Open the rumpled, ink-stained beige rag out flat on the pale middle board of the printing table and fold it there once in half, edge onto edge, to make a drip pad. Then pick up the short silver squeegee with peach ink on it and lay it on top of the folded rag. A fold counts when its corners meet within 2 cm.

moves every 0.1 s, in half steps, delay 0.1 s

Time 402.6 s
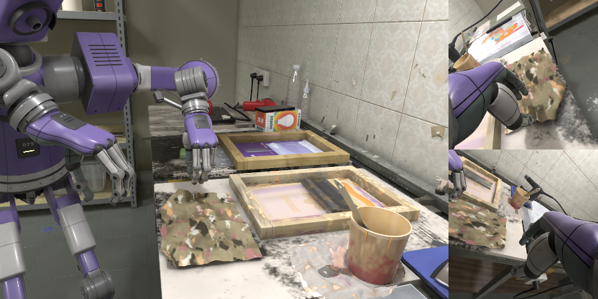C520 R455560364518598497598482488042t516518625i521575626m504575625r488576622e355524335 L486577422493600497456499590043t515482624i523424625m506424626r490459566e480537521

L511508494501464497500
L511508494501464497500
L511506494501464497500
L510506492501464497500
L510508492502464499500
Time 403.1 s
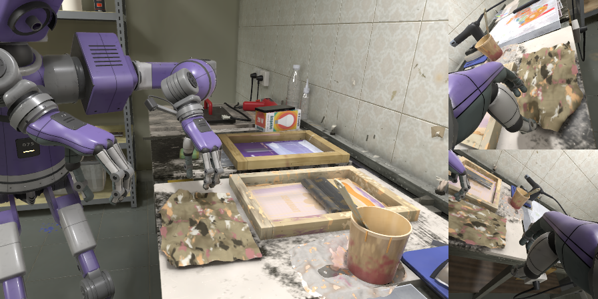C520 R455560364518598497598482488042t516518625i521575626m504575625r488576622e355524335 L489579421496600497429500571055t515488624i523418625m506418625r490459566e483532516

L511508494502464499500
L511506494501464497500
L511506494501464497500
L512508492501464497500
L510508492502466499500
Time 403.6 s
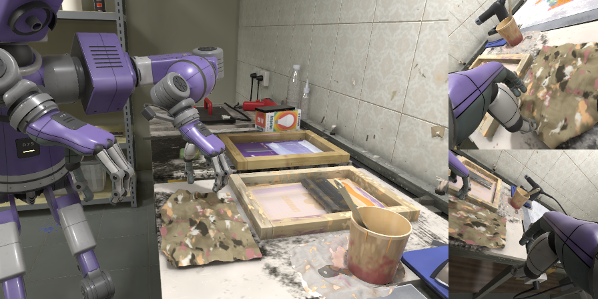C520 R455560364518598497598482488042t516518625i521575626m504575625r488576622e355524335 L492581419499600497410500543055t515488624i523418625m506418625r490459566e489522505

L511508494504466499500e516478444
L511506494503464497500e516478448
L510514492501466497500
L508518493501470497500
L506526498502480499500
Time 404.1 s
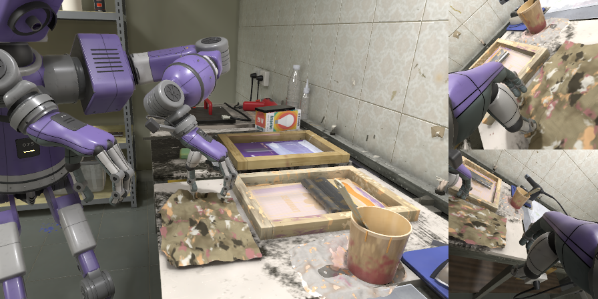C520 R455560364518598497598482488042t516518625i521575626m504575625r488576622e355524335 L495584417501600499401501513055t515488624i523418625m506418625r490459566e493516491

L504534499500490500500
R500500500 L502536499
L500530500
L500518500
hold
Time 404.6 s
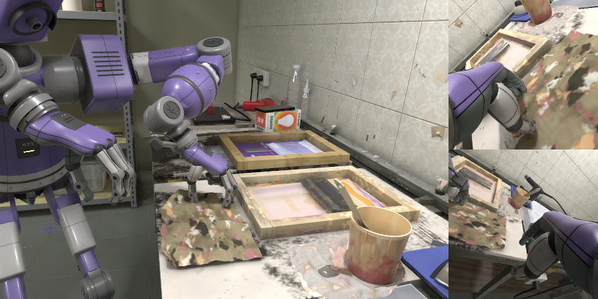C520 R455560364518598497598482488042t516518625i521575626m504575625r488576622e355524335 L496592417501600499400501506055t515488624i523418625m506418625r490459566e495516485

hold
L497500499500498500500
L487502498500492500500
L475502496502484499500
L466504495502478499500
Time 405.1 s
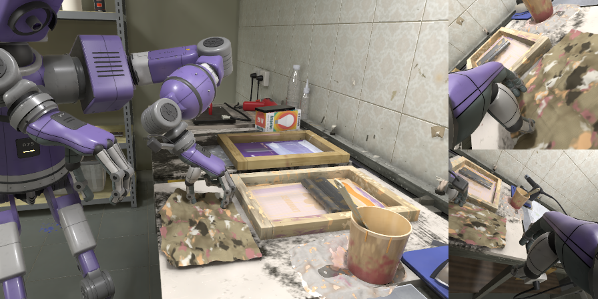C520 R455560364518598497598482488042t516518625i521575626m504575625r488576622e355524335 L494592417502600499400502502055t515488624i523418625m506418625r490459566e495516483

L461504492500476500500
L461504490500474500500
L462504488502474499500t501503500
L461504486502474499500
L461504486500474500500t501504500
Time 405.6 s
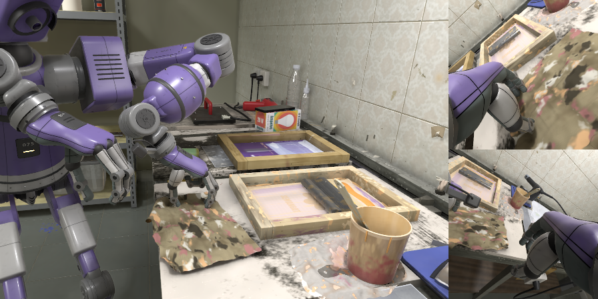C520 R455560364518598497598482488042t516518625i521575626m504575625r488576622e355524335 L484592414502600500402502480053t515486624i523418625m506418625r490459566e495514468

L466504486500476500500
L473504488500480500500t501504501
L483504493500488500500
Lt501504501
hold
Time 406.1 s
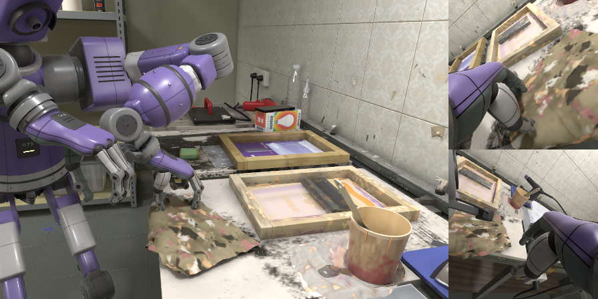C520 R455560364518598497598482488042t516518625i521575626m504575625r488576622e355524335 L477592412502600500407502464054t515487625i523418625m506418625r490459566e494514455

Lt501505500
hold
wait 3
L507504502502506499500
L517504505502512499500
L525504510502516499500
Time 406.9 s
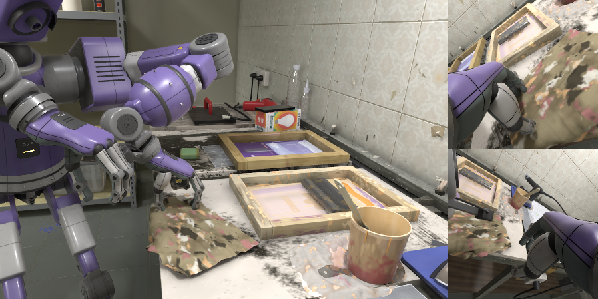C520 R455560364518598497598482488042t516518625i521575626m504575625r488576622e355524335 L478592412502600501406502466059t516492625i523418625m506418625r490459566e494514456

L530502513502520499500i500501500m500501500
L532502512500522500500t499490500i500504500m500504499r500500498
L532502512500522500500t500483499i500507500m500507499r500500497
L532502512500522500500t500479498i499508499m500508498
L534502512501522497500i500507499m500507499r500500497
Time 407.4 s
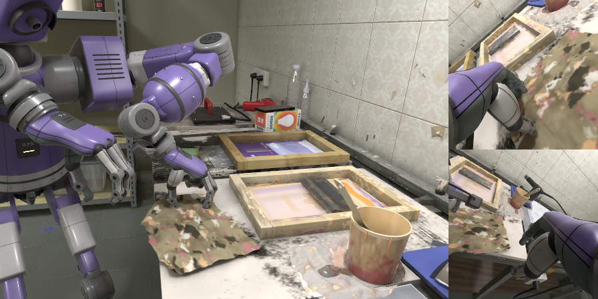C520 R455559364518598497598482488042t516518625i521575626m504575625r488576622e355524335 L486592415501600501401501483046t516484624i523423625m506423625r490459564e495513467

L535502509499522498500t500493499i500506500m500506500r500500497
L532500506500522500500t500499500
L530500507500520500500t499502501r500500497
L527502505500518500500i500501500m500502500r500499498
L518502504500512500500m500501501
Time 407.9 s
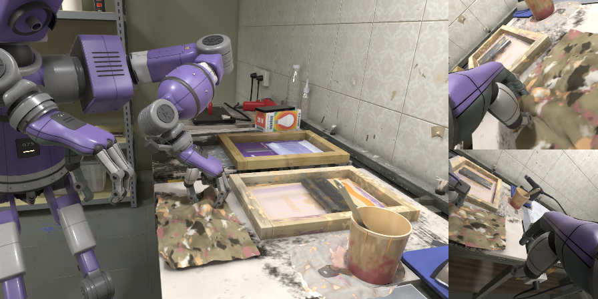C520 R455559364518598497598482488042t516518625i521575626m504575625r488576622e355524335 L494592417501600501400501503030t516475623i523431625m506430624r490459560e495515480

Lt500501500r500500501
Lr500500502
Lr500501503
R500500500 L500500500t500501501
L500498500t500502501i500499501m500499500r500500502
L500494500i500497500m500497500r500500503
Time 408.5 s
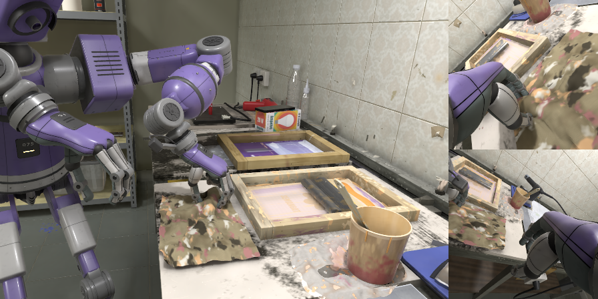C520 R455560364518598497598482488042t516518625i521575626m504575625r488576622e355524335 L496592417501600501400501507031t516477624i523431625m506431625r490459562e495515484

L500490500t499505500i500493500m500493500r500500503
L500486500t500509500i500490500m500489500r500500503
L500474500500502500500
L498456501500506500500t500501500i500499500m500498500
L495456504500516500500t500492500i500505500m500505500
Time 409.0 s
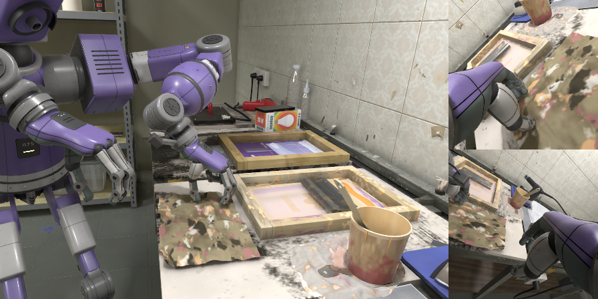C520 R455560364518598497598482488042t516518625i521575626m504575625r488576622e355524335 L496589417501600501400501507049t515485625i523422625m506421625r490459566e494514485

L493470505500528500500t500493500i500505500m500505500
L491486505498536501500t500494500i500505500m500505500
L491492505498540501500t500497500i500505500m500505500
L490494508499538503500t500497500i500501500m500501500
L490494508499538503500t501488497i500505499m500505498r500500498
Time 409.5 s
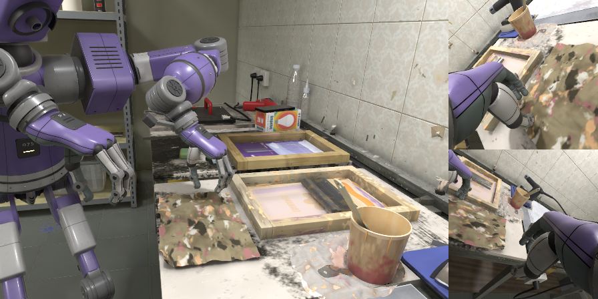C520 R455560364518598497598482488042t516518625i521575626m504575625r488576622e355524335 L494581418501600500405501532035t515478625i523428625m506427625r490459566e492516497

L491494505499538503500t500497500i500501500m500502500r500501500
L491496505499540503500t500492498i500505499m500505499r500500498
L491496505498540501500t499506501i500499500m500500501r500500501
L492496507498538501500
L490494508501538502500i500498501m500498501
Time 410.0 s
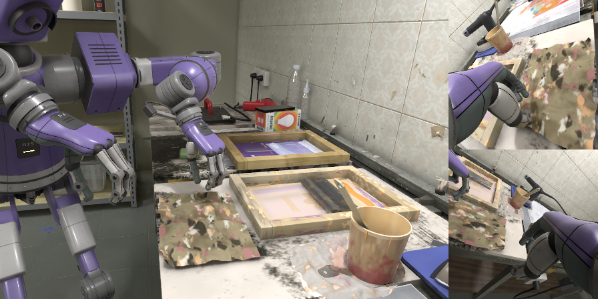C520 R455560364518598497598482488042t516518625i521575626m504575625r488576622e355524335 L491580420499600498423500563023t516470623i523432625m506432624r490460565e487526511

L492494507501538502500
L491496505499538503500
L491496505498538501500
L492494507498538501500
L492494507499538503500
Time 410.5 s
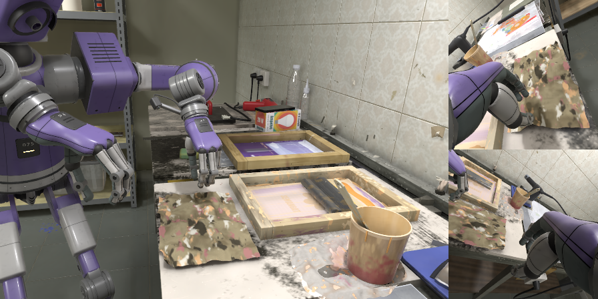C520 R455560364518598497598482488042t516518625i521575626m504575625r488576622e355524335 L489579421497600498450500586031t515476624i523430626m506430625r490459566e481535519

L491496505499536503500
L493496505500530500500
L495498504500520500500
L498498501
hold
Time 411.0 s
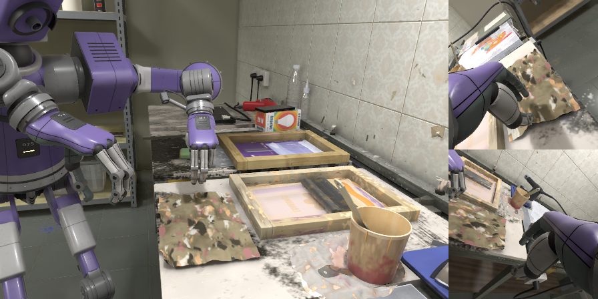C520 R455560364518598497598482488042t516518625i521575626m504575625r488576622e355524335 L486577423496600499476500597031t515476624i523430626m506430625r490459566e479539521

hold
L500502500i500499500
L501512502t500502500i500498500m500498500
L502524506501500497500e496498506
L503536508502502495500e493502511
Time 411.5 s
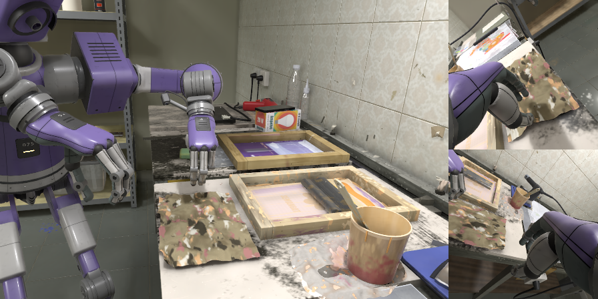C520 R455560364518598497598482488042t516518625i521575626m504575625r488576622e355524335 L487579423496600499477500597033t515477624i523429626m506429625r490459566e479539521

L503544508502502493500
L504542505
L502538506501500497500
L501532504
L500526500
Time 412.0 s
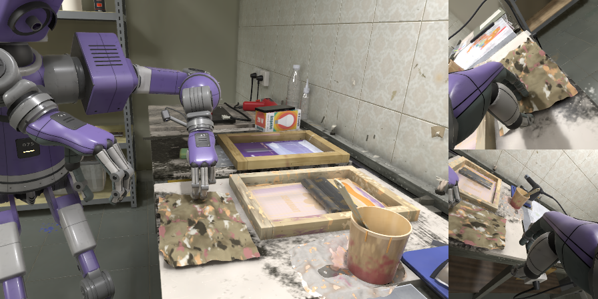C520 R455560364518598497598482488042t516518625i521575626m504575625r488576622e355524335 L488589425500600500478500597035t515478624i523428626m506428625r490459566e478540523

L500514500
hold
hold
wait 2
L500504500
L500506500
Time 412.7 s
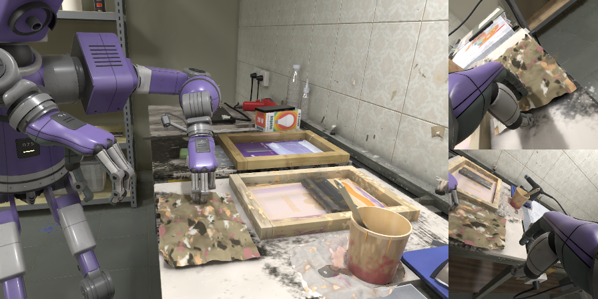C520 R455560364518598497598482488042t516518625i521575626m504575625r488576622e355524335 L487592425500600500478500597035t515478624i523428626m506428625r490459566e477540523

L500506500
L500508500t500495500i500505500m500505500
hold
L499506503
L499506503t500495500i500505500m500505500
Lt500496500i500506500m500505500
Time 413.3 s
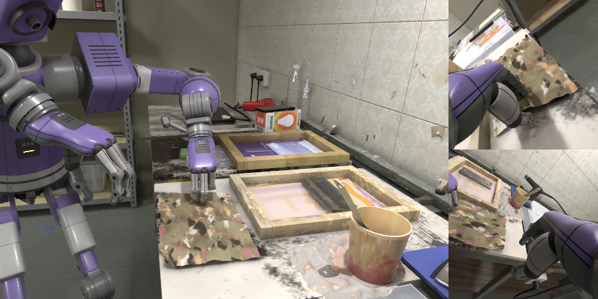C520 R455560364518598497598482488042t516518625i521575626m504575625r488576622e355524335 L487592424500600500478500597028t515474624i523431626m506433625r490459566e477540523

Lt500496500m500505500
L501506502t500496500i500506500m500505500
Lt500496500i500507500m500505500
Lt500496500m500505500
Lt500496500i500503499m500505500
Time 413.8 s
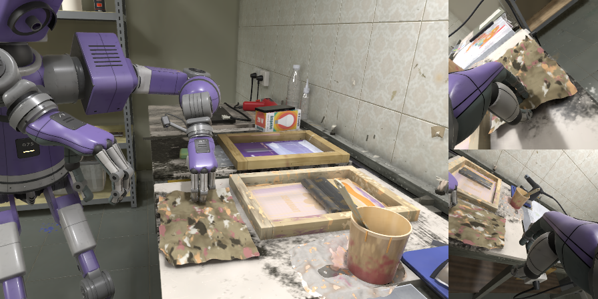C520 R455560364518598497598482488042t516518625i521575626m504575625r488576622e355524335 L487592424500600499478501597015t515469624i524437626m506440625r490459566e477540523

L499506503t500496500m500505500
Lt500496500m500505500
Lt500495500m500505500
Lt500495500m500505500
Lt500494500m500505500
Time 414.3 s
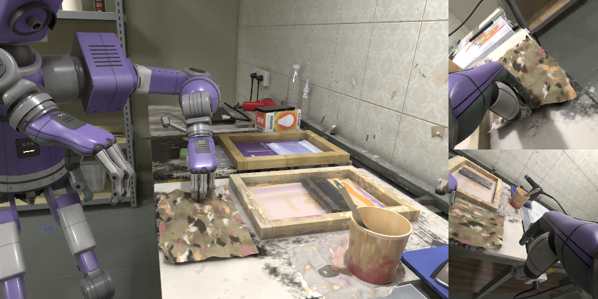C520 R455559364518598497598482488042t516518625i521575626m504575625r488576622e355524335 L487592424500600500478500597006t515464625i524440625m506448625r490459566e478540523

Lt500493499m500505500
Lt500491499
Lt500491499m500501499
L501506502t501491497i500502499m499504498
Lt502480492i499508498m499510495r500500498
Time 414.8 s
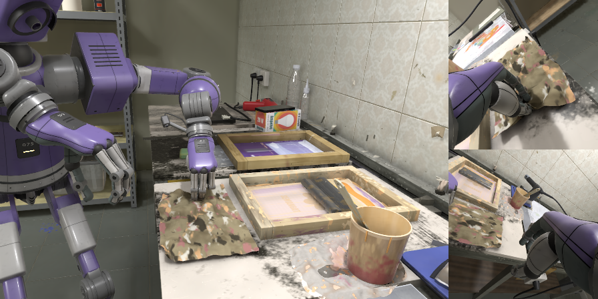C520 R455559364518598497598482488042t516518625i521575626m504575625r488576622e355524335 L487592424500600500478500597001t515462626i524440625m507451626r490459566e478540522

L502504499t503471486i498513496m498515492r500500497
L500504500t503469485i498512496m498516491
Lr500500497
Lr500500497
hold
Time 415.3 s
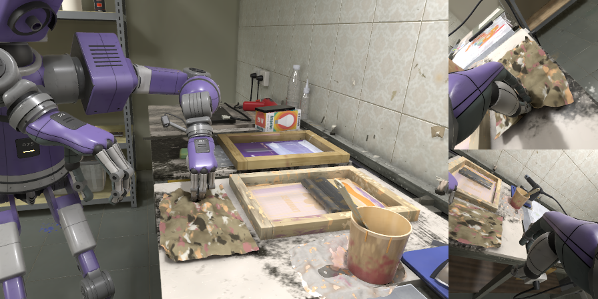C520 R455559364518598497598482488042t516518625i521575626m504575625r488576622e355524335 L487592424500600500478500597000t516458625i523446624m506452626r490459563e478540523

Lr500499497
hold
L501494496r500499497
L503484490r500499497
L507474483
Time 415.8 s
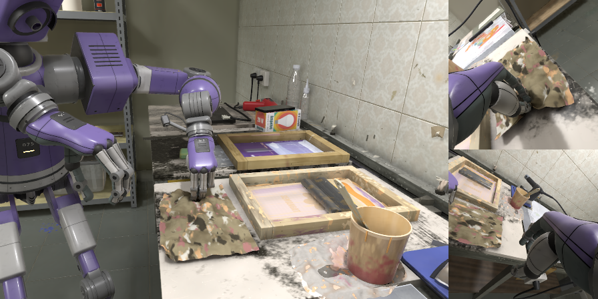C520 R455559364518598497598482488042t516518625i521575626m504575625r488576622e355524335 L487591424500600500478500597000t516458625i523446624m505452626r490458558e478540522

L507466477r500499498
L507462470
L507464466
L510464456
L513466451499500498500
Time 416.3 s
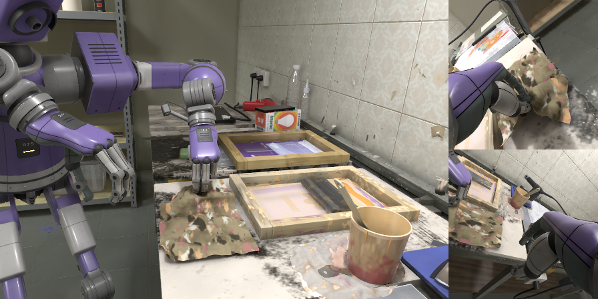C520 R455559364518598497598482488042t516518625i521575626m504575625r488576622e355524335 L489582416500600500478500597000t516458625i523446624m505452626r490457555e484532516

L511468445
L511474441
L513482440
L514492438
L513500445
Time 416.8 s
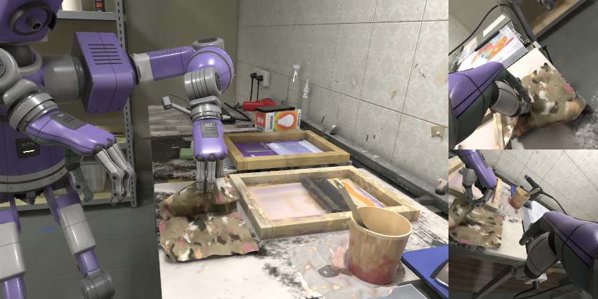C520 R455560364518598497598482488042t516518625i521575626m504575625r488576622e355524335 L493575401500600500478500597000t516458625i523446624m505452626r490457555e490516500

L510502454
L507502470
hold
hold
hold
